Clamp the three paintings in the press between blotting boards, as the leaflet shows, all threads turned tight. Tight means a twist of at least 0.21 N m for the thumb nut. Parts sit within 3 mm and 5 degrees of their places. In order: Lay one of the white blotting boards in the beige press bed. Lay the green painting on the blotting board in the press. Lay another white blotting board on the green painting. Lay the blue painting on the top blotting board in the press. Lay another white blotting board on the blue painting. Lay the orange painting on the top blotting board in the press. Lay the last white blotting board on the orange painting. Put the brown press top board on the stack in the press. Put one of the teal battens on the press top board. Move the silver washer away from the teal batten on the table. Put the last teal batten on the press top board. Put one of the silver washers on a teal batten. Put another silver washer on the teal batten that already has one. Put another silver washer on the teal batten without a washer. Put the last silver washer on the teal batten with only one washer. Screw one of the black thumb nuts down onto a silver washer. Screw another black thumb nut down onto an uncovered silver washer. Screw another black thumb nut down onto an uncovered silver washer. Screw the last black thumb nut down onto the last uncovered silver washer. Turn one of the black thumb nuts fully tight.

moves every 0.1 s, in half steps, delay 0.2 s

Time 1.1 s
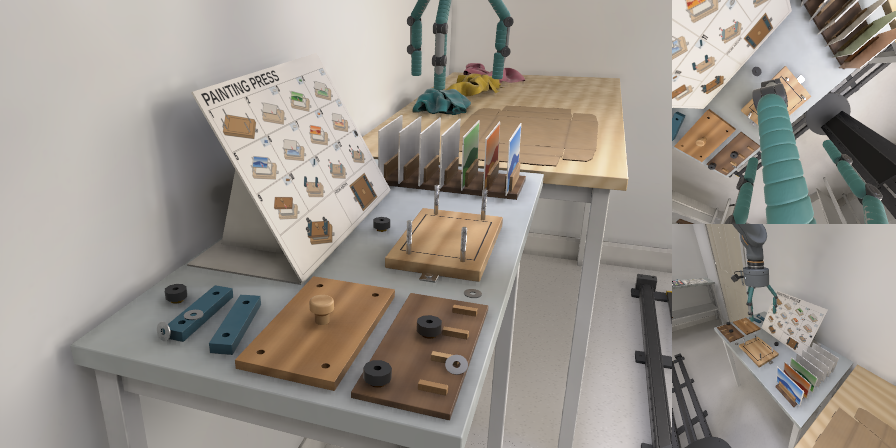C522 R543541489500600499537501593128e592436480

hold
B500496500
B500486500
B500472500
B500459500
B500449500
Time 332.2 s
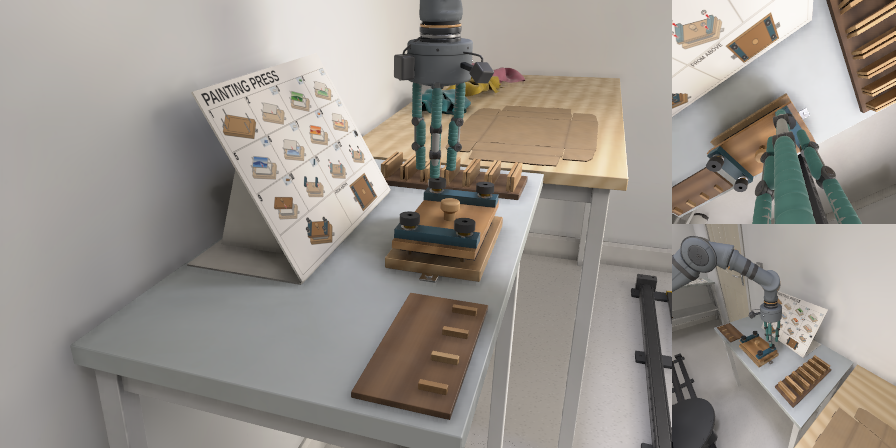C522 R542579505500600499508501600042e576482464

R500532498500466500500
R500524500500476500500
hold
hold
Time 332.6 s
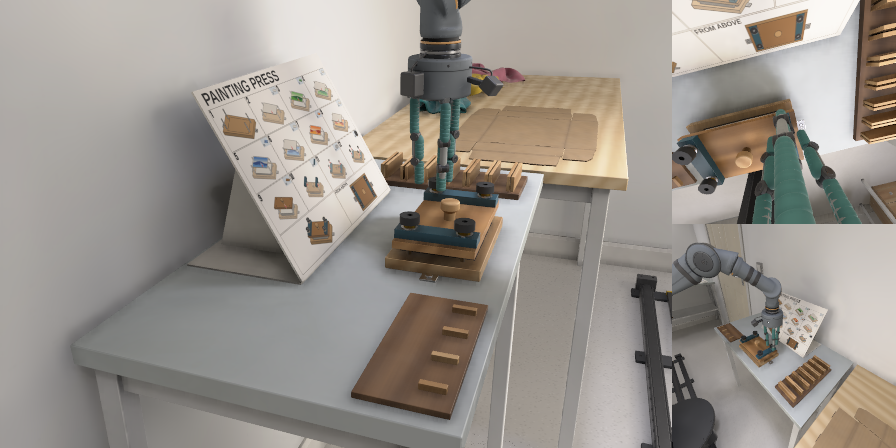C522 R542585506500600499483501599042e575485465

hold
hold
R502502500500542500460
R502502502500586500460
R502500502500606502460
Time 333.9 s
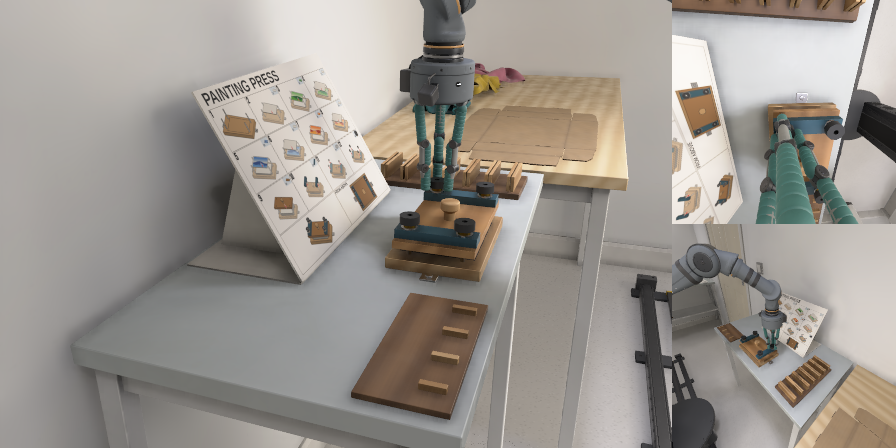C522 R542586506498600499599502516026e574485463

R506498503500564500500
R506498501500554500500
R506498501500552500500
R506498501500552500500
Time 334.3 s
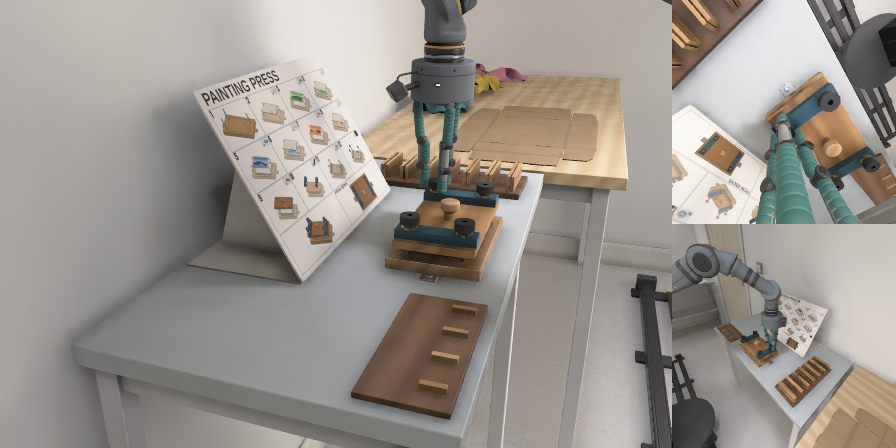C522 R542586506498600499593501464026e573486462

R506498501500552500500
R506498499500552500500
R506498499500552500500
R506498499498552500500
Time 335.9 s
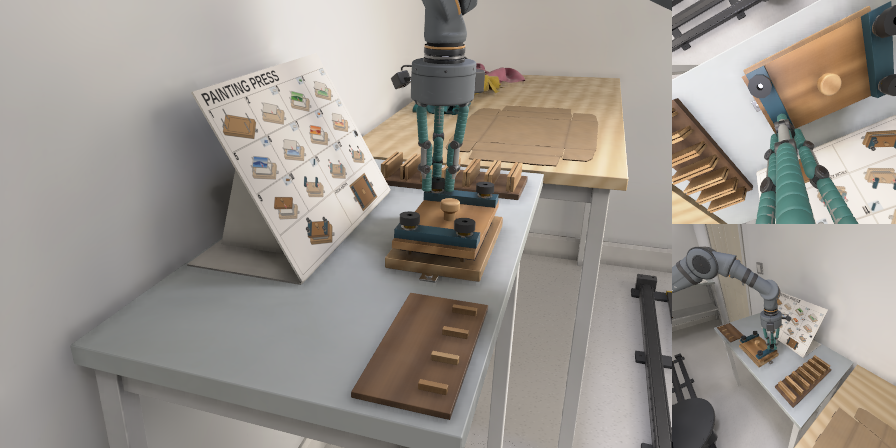C522 R542586505498600500498500400026e572487459

hold
R502498498500498500515
hold
hold
R498500500
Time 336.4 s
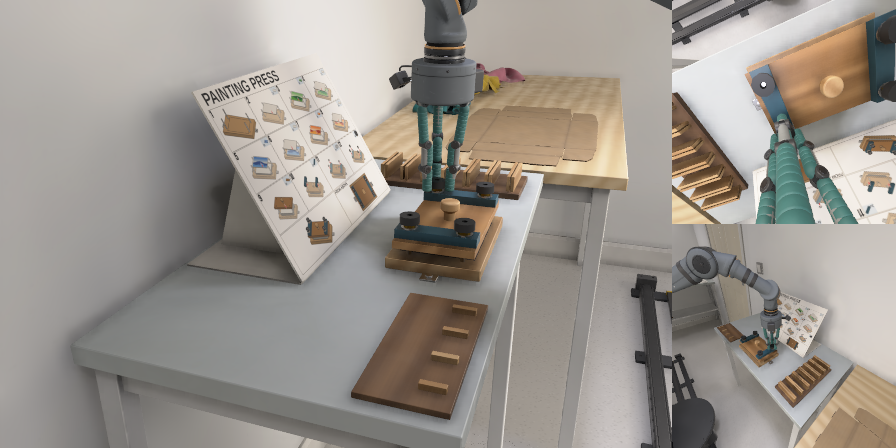C522 R543585505498600500499500400031e572487459

hold
hold
R500490500500496500500
R500468500500490500500
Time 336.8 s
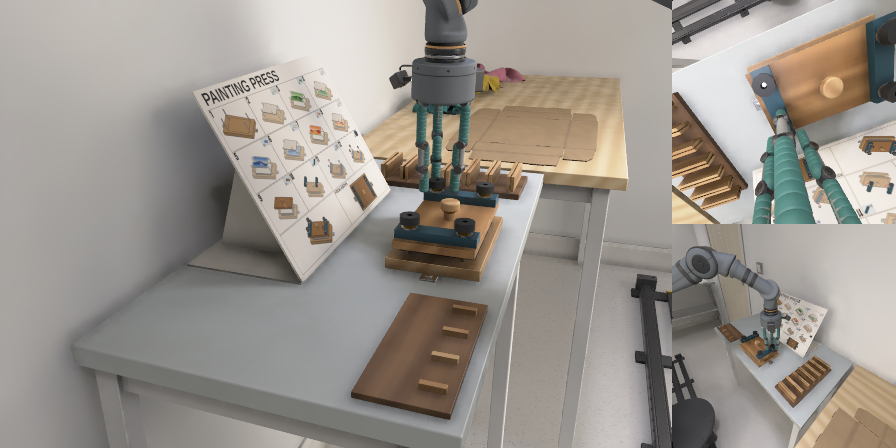C522 R542585505498600500499500400042e572487459

R513454494500474500500
R545458482500446498500
R570472473500426498500
R579490469498418498500
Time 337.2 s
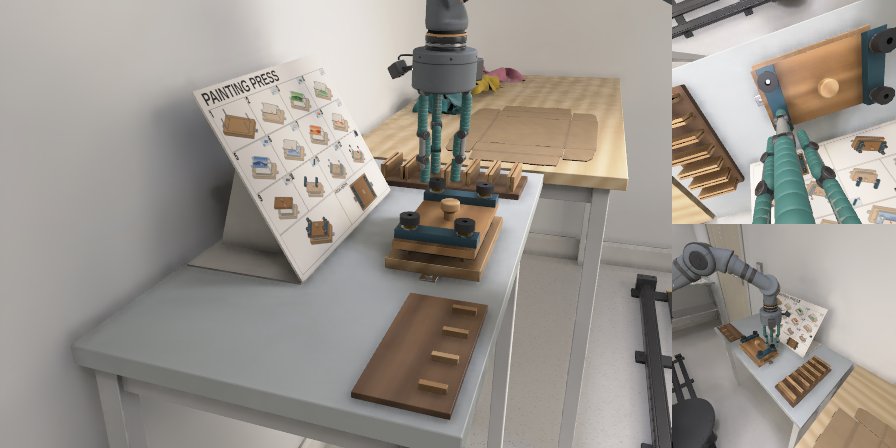C522 R544579504498600500514501401042e575480456

R568512473498428498500
R545530484498450498500
R521538493498470498500
R506538497498482498500
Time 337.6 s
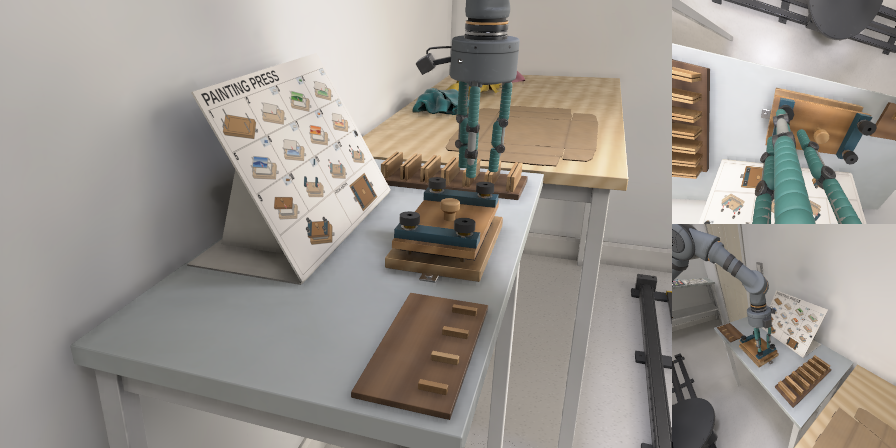C522 R559578499498600500563501422042e582473454

R502530498498490500500
R500516500500496500500
hold
hold
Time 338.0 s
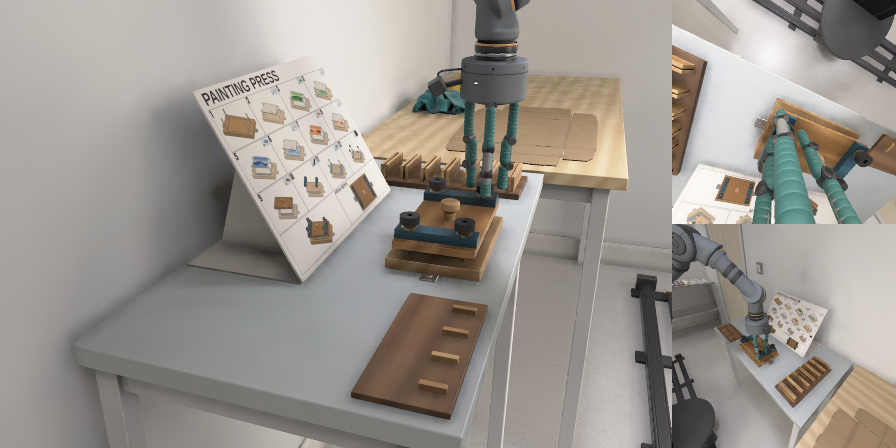C522 R561585498499600499572500430042e582475456

hold
R500498500500520500460
R500500500500540500460
R498500500500548500460
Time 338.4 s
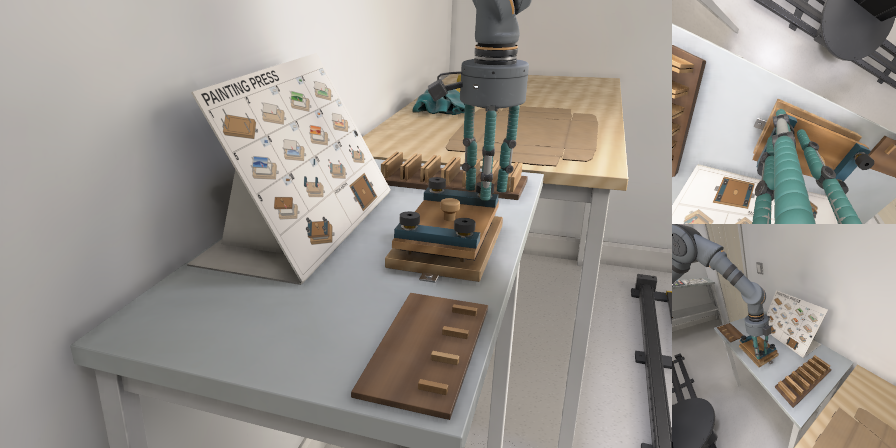C522 R561585498499600500571500430041e582475456

R498500500500550500500
R500500498500550500500
R500500498500550500500
R500500500500550500500
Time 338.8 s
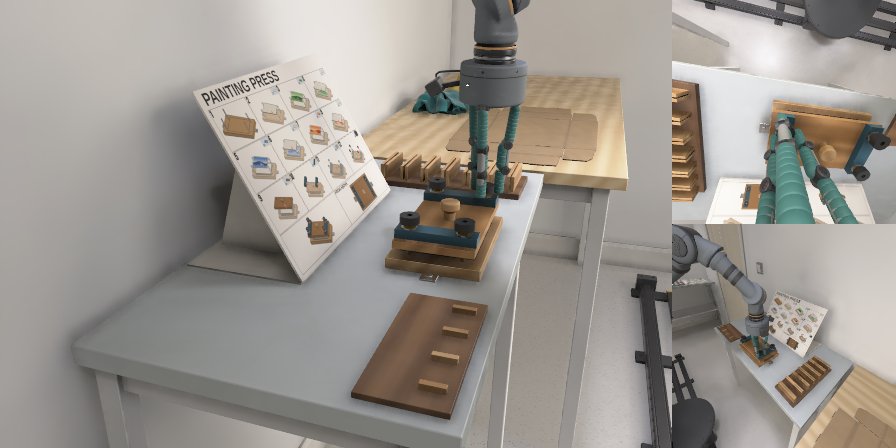C522 R561585498499600500546500411028e581476455

R500500500500548500500
R500500500500486500500
hold
hold
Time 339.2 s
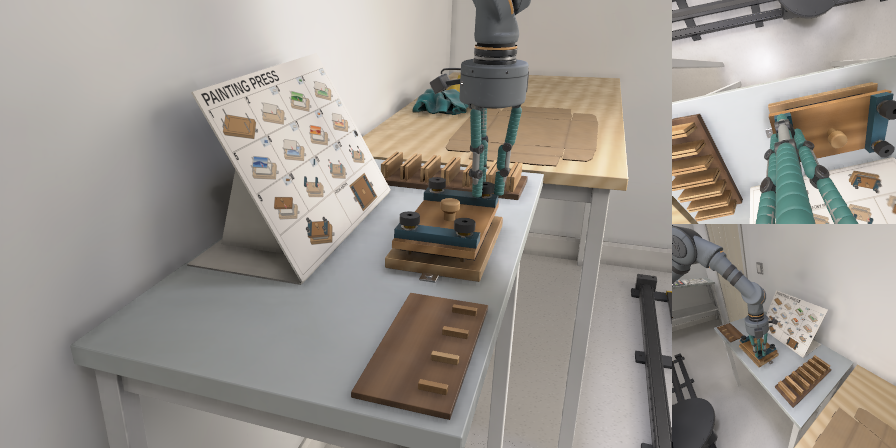C522 R561585498499600500513500401026e581476454

hold
hold
R500500500500498500533
hold
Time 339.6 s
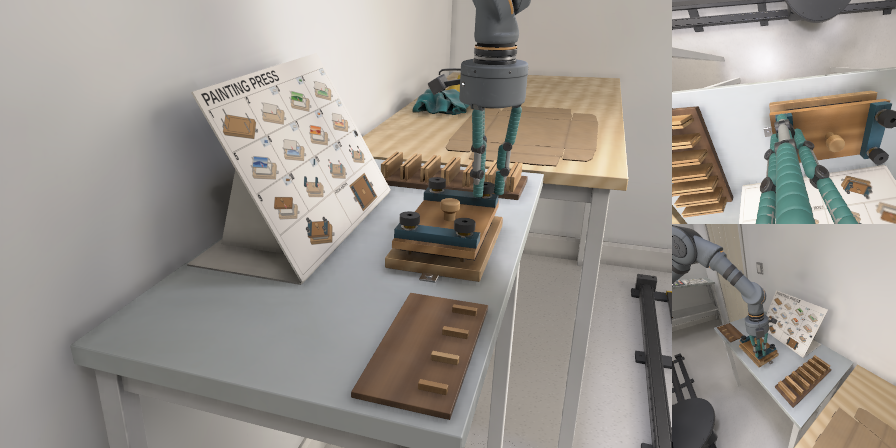C522 R561585498499600500526500403026e581476455

hold
hold
hold
hold
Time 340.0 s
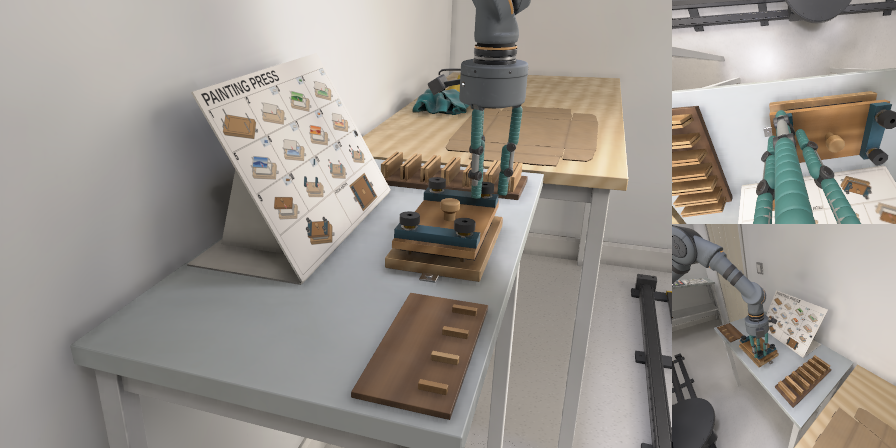C522 R561585498499600500526500404042e581476455

hold
hold
R500490500
R500466500
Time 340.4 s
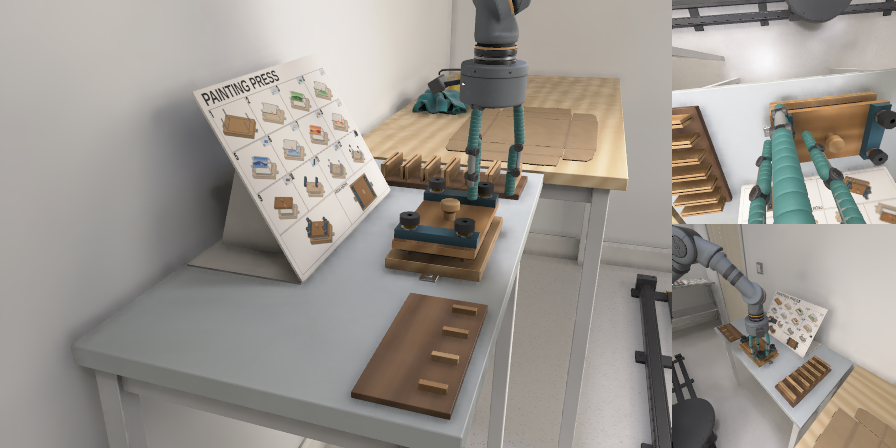C522 R561585498499600500527500404060e581476455

R505436495
R517410478
R532400462
R541402449
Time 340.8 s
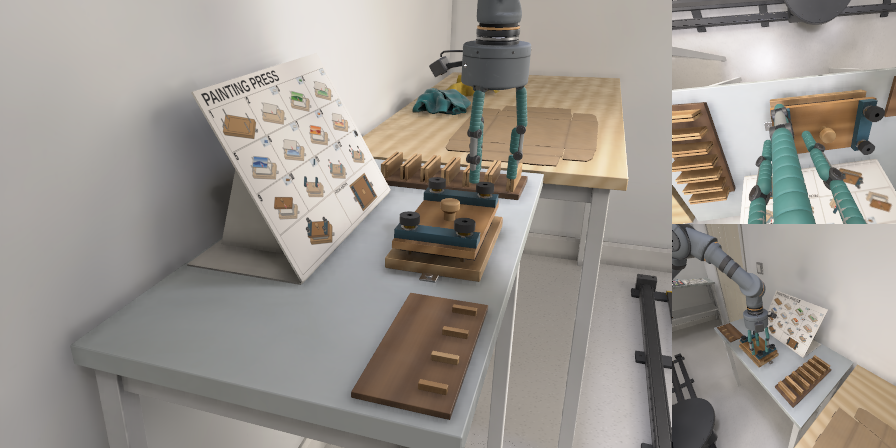C522 R562573496499600500527500404060e584469449

R544418447
R536440457
R524462471
R512482486
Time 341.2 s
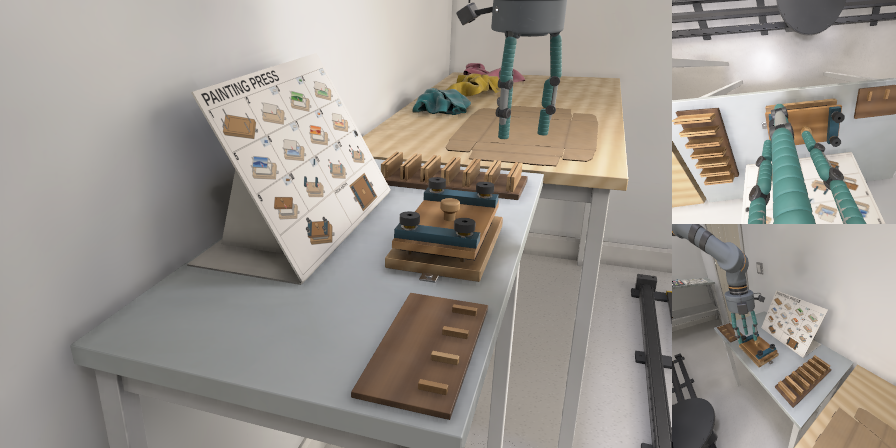C522 R570555486498600501527501404060e592458435

hold
hold
hold
hold
